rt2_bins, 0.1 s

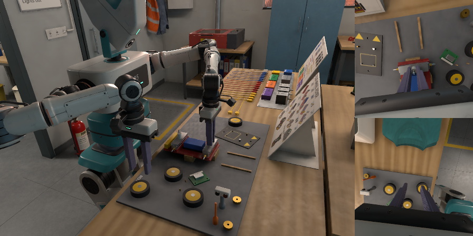R 340 -295 177, 0 0 -100, -100 0 0, 45. L 448 57 87, 0 0 -100, 0 -100 0, 16. Base. Camera 732 -789 658, -41 79 -46, 90 43 -5

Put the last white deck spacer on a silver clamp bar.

0 128 128 128 128 128 128 165 128 128 128 128 128 128 195 128 128 128
